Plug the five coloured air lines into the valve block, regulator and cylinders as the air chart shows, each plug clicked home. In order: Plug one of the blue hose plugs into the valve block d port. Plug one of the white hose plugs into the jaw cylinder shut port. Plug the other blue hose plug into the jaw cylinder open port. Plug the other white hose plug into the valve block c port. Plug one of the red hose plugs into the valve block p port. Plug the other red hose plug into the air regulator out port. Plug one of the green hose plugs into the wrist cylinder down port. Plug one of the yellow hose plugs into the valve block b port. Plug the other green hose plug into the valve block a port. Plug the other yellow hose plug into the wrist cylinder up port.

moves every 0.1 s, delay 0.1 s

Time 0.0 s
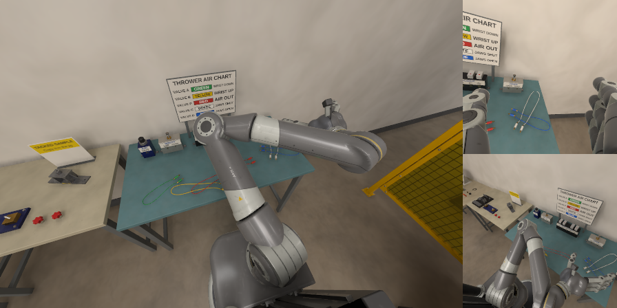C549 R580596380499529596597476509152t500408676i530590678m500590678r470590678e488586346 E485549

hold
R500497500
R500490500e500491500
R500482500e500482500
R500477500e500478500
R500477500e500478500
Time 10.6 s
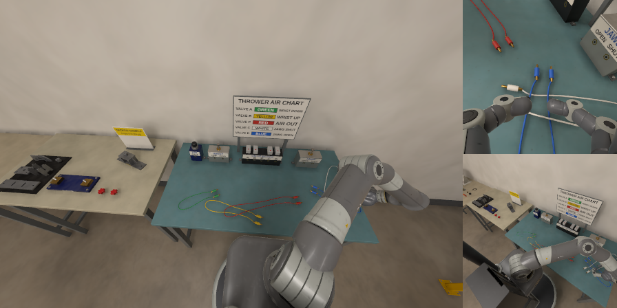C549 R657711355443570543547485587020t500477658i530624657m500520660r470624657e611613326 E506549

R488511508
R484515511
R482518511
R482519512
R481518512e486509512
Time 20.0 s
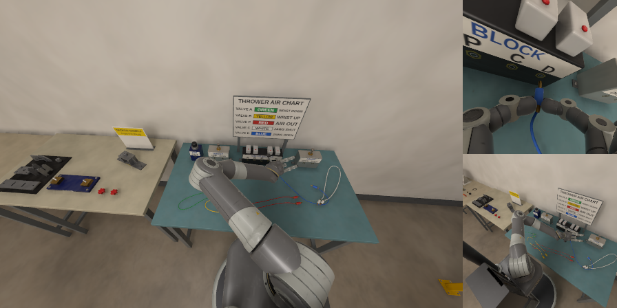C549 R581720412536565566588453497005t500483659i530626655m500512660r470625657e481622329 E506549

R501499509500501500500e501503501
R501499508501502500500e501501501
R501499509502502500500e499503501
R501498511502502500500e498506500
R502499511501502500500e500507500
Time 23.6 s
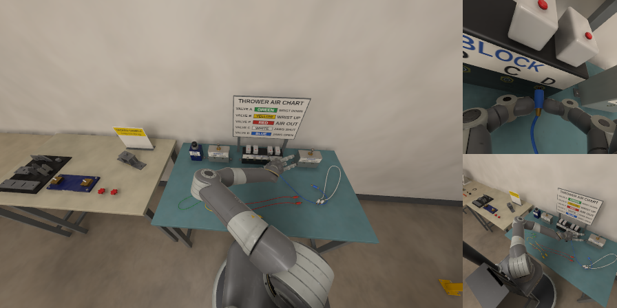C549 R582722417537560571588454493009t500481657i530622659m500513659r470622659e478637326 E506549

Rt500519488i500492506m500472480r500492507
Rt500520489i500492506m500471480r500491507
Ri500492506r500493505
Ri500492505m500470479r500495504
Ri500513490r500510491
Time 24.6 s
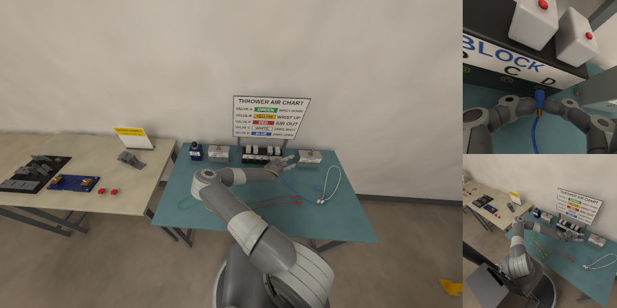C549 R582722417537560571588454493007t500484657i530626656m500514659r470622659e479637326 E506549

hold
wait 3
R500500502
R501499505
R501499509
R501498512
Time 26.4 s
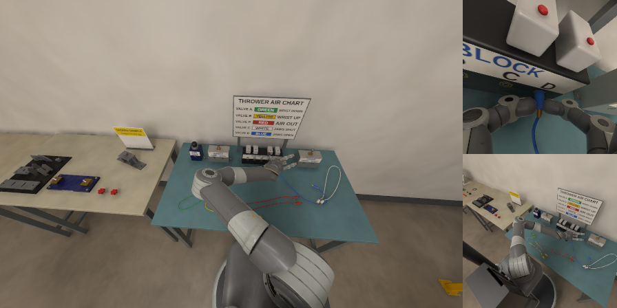C549 R582722418537560571588453493007t500483657i530626656m500513659r470626656e479637326 E506549

R500500498
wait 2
R501500499t500510495m500483491
R501500500t500499500m500499500
Rt500498500m500501500
Rt500497500m500502500
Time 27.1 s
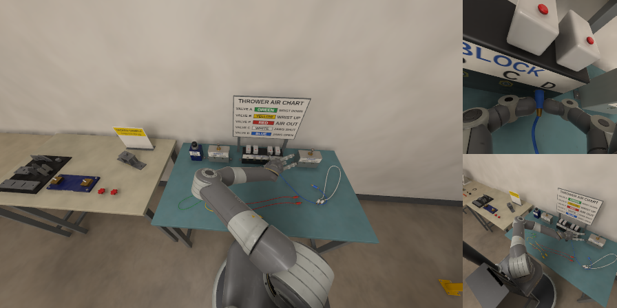C549 R582722418537560571588453493011t500481658i530626656m500515660r470626656e479636327 E506549

Rt500497499m500503499
R500500501t500496500m500505500
Rt500496500i500499501m500505500r500499501
Rt500498501
R499498498
R497496495
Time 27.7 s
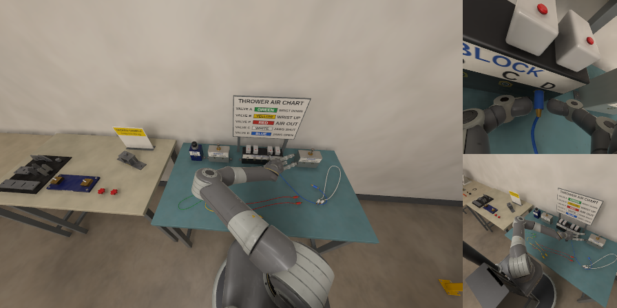C549 R582722418537560571588453493020t500477657i530625657m500520660r470625656e479636326 E506549

R496492491
R496489487500499500500
R499487484500496501500
R504486481500492501500e499497500
R511485478499488501500e508505507
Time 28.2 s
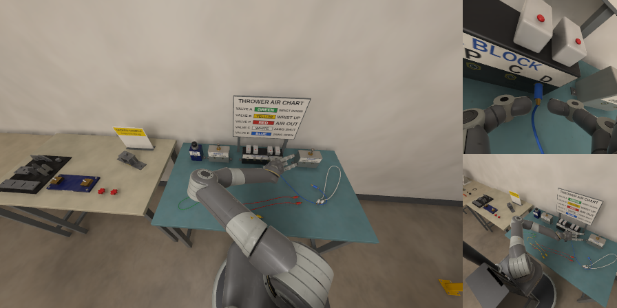C549 R581717411534560573589454497021t500477658i530625657m500521660r470625657e476634324 E506549

R517486477499486502500e517512514
R521486476499484503500e530504526
R522486475499482504500e544489537
R523487476499481504500e555482541
R523487477499481504500e559482538
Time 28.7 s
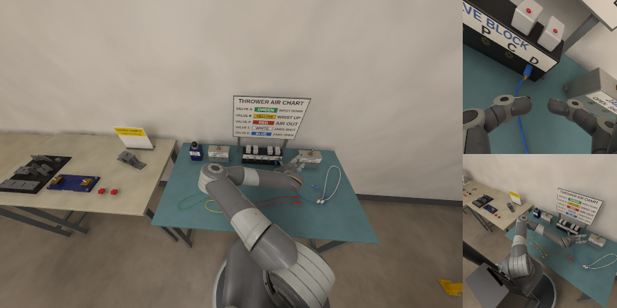C549 R589709398509563577587457524021t500477658i530625657m500521660r470625657e493632338 E506549

R523489479499481503500e559493531
R523492481498481503500e558503525
R524496483497482503500
R524499485497482503500
R523499486497481503500
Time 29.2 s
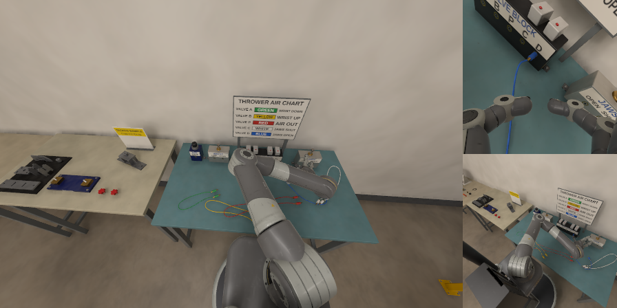C549 R601705387481565573575462554021t500477658i530625657m500521660r470625657e524631351 E506549

R524499487497481502500
R524499487497482502500
R523499487497482502500e557482500
R523500487497482502500
R522500487497482501500
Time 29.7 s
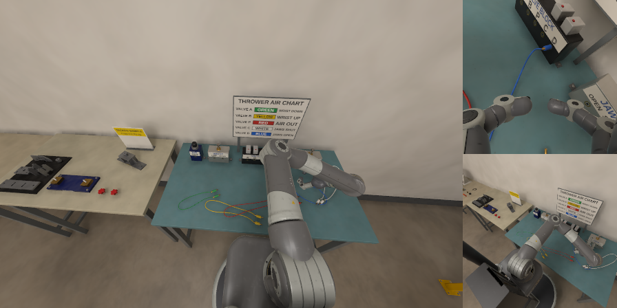C549 R613705380455568558553468578021t500477658i530625657m500521660r470625657e556620353 E506549

R522499487497482501500
R522499487497482501500
R522499488497482501500e543494487
R522500488497483501500e540498486
R521501487497483501500e538497484
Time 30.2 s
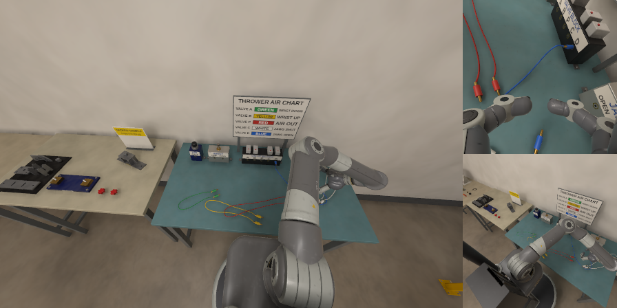C549 R624704372437569536523473593021t500477658i530625657m500521660r470625657e581615346 E506549

R520501487497482501500e538497482
R520503486497482500500e534500482
R520505486497483499500e532503482
R520507485498483499500e530506481
R520507485498483499500e527511482
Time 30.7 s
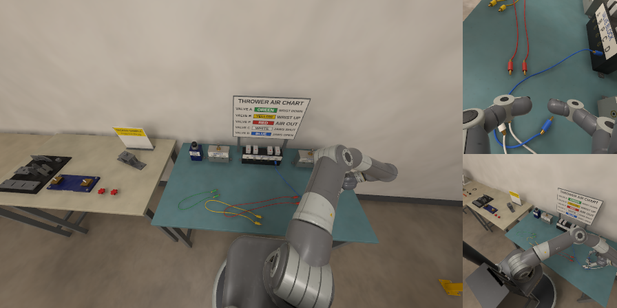C549 R636706364429569508490478597021t500477658i530625657m500521660r470625657e601616335 E506549

R520508485497483498500e524515484
R519508485497483498500e522515483
R517507486498485499500e520514482
R514506489498487499500e517514485
R510504492498491499500e512511489
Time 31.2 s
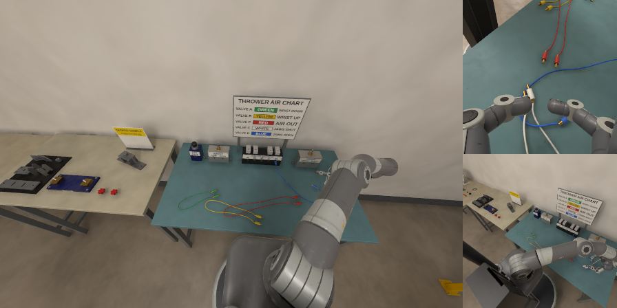C549 R646710355432571483460483590021t500477658i530625657m500521660r470625657e613624326 E506549

R506502496499494499500e506507494
R503502497500497500500
hold
hold
hold
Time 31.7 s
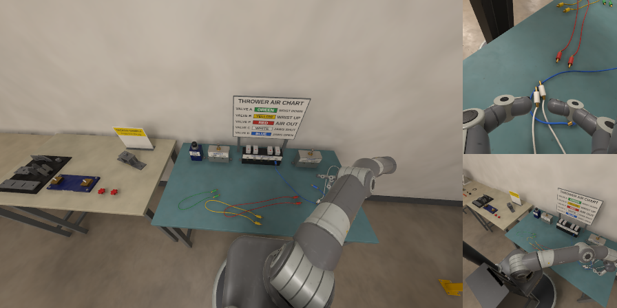C549 R649712353434571476453484587021t500477658i530625657m500521660r470625657e615627324 E506549

R498503501500499500500t500502500m500499500r500499500
R497509501500497500500t500505498i500498502m500495498r500497502
R495516502500495500500t500502499i500499500m500499499r500499500
R494521502500494500500t500504498i500497502m500494497r500497503
R493523502500494500500t500506497i500495505m500491496r500495504
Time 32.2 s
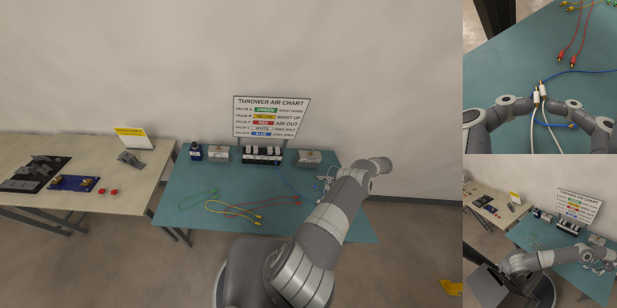C549 R647717354435571473448484584015t500480657i530622659m500518658r470623658e614633324 E506549

R493522501500495500500t500507497i500493505m500490496r500492506
R494518500500497500500t500498502i500505496m500504503r500504497
R495514498i500508493
R497509498500499499500
R498505499t500497501
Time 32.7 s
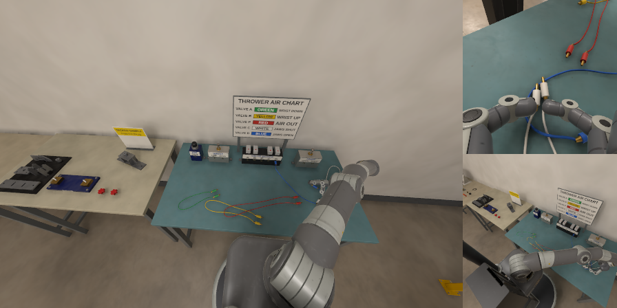C549 R644727353437570468443485580012t500481657i530622659m500517659r470624657e613639325 E506549

R499502500i500504496
hold
hold
hold
R500502499500501500500
R500504499
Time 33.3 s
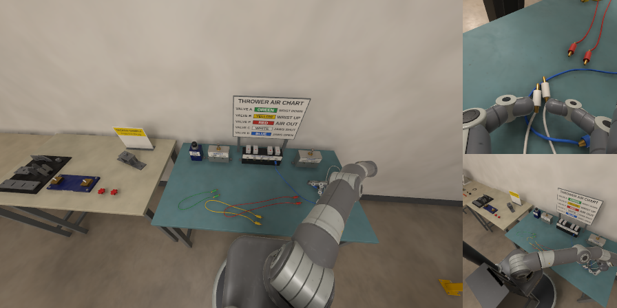C549 R644728353437571468442485580015t500480658i530622660m500518660r470625657e613638325 E506549

R500506499500501500500
R500506499
R500505499
R500503500
hold
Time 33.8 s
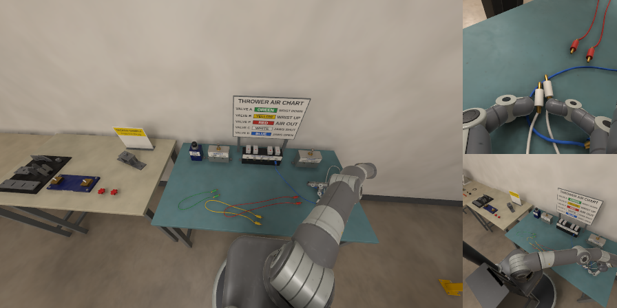C549 R644731353437571469443485581015t500480658i530622660m500518660r470625657e613641324 E506549

hold
R499501501t500504500i500503497m500496500
Rt500505500
R499501501m500495500
Rt500504500m500495500
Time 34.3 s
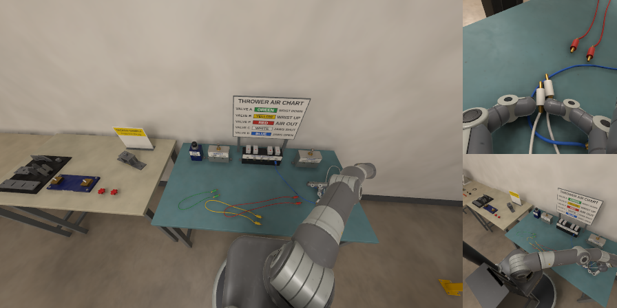C549 R644731353437571469443485581008t500483657i530621660m500515660r470625657e613641324 E506549

Rm500495500
Rt500501499m500495498r500499501
Rt500510495i500500499m500483490r500496503
Rt500517490i500497503m500473481r500493506
Rt500519488i500494505m500470478r500492506
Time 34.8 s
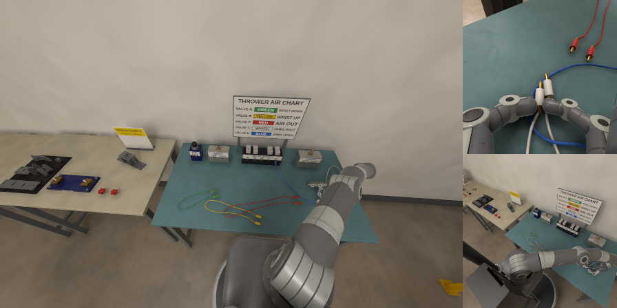C549 R644731353437571469443485581006t500484658i530618663m500514661r470621660e613641324 E506549

Rt500519487i500494505r500492506
Ri500493505m500469478r500492506
Rt500520487i500494504r500492505
R499498500i500496503r500492505
R499494500500501500500i500495503m500469477r500492505
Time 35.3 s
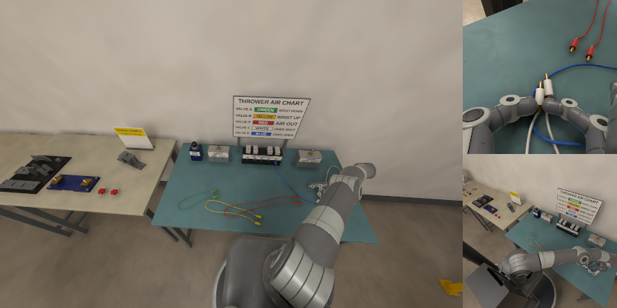C549 R643731353437571469443485581005t500484659i530609669m500513661r470611667e613640324 E506549

R500489501500502500500t500520486m500468476r500492505
R501484502500504500500i500498501r500492505
R501483504501508501500i500497501r500492505
R501483507502511501500i500497502r500492504
R501486509502514501500i500496502r500495502
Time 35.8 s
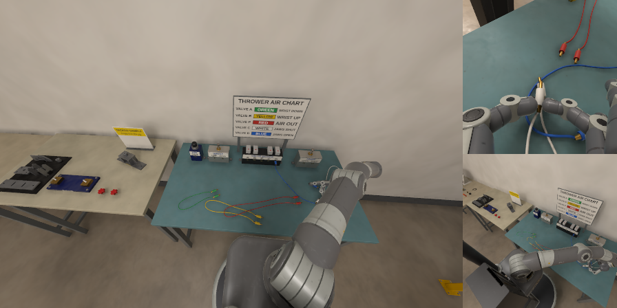C549 R644723355433571478453483587005t500484659i530604672m500513661r470599675e613631325 E506549

R501488511502517501500i500496502e501484502
R501489512502518501500i500498501r500498501
R501489512503518501500i500497501
R501490511503518500500
R501492511503518500500
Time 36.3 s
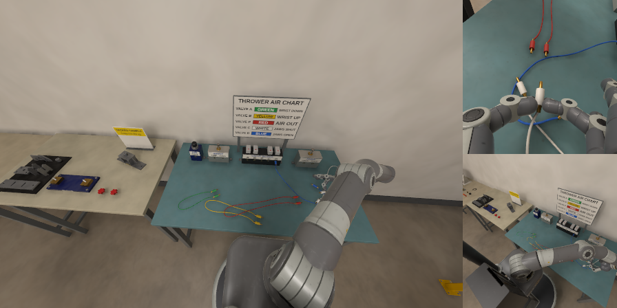C549 R644717363429570505485479597005t500484659i530598675m500513661r470595676e613621326 E506549

R501494512503518500500i500497501
R501496512503518499500e490481506
R500497512503518498500e487483510
R499499512502518498500
R499500511502518498500
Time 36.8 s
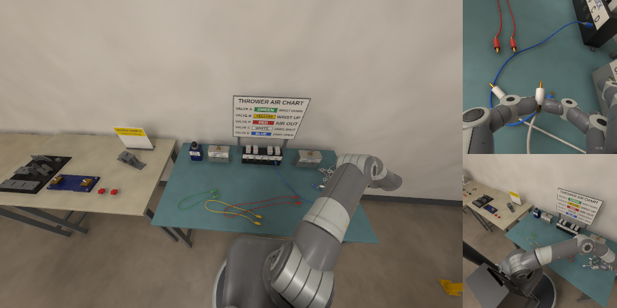C549 R644715370437570532519474595005t500484659i530596676m500513661r470595677e608612329 E506549

R500499511503518498500
R500499512503518498500
R499500512503518498500
R499500512503518498500e482490511
R499499512502518498500
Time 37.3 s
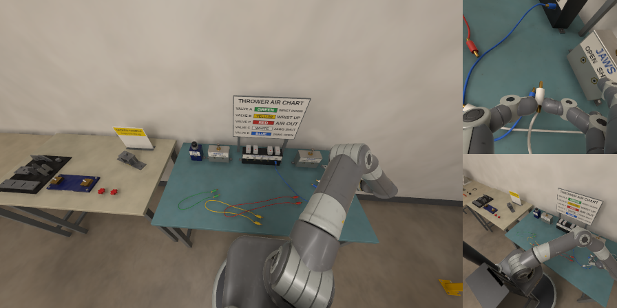C549 R645715377455570556549468581005t500484659i530596676m500513661r470595677e600604334 E506549

R499500512502518498500
R499500513503518498500
R499500513503518498500
R498500513502518498500
R498500512502518498500
